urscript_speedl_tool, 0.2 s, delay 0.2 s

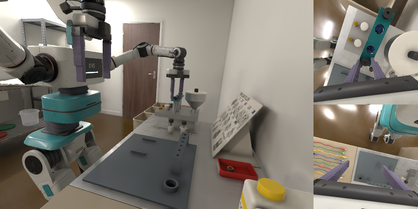R -194 47 528, 0 100 0, 22 0 97, 128. L 128 186 975, 0 100 0, 97 0 25, 40. Base. Camera 394, 1 24 97, 100 -6 0

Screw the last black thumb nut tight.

speedl(in_tool([0.000, 0.000, 0.000, 0.00, 0.00, 0.00]), a=5) # right
rq_move(0) # right
speedl(in_tool([0.000, 0.000, 0.000, 0.00, -0.01, 1.19]), a=5) # left
rq_move(255) # left
set_base([0.000, 0.000, 0.00])
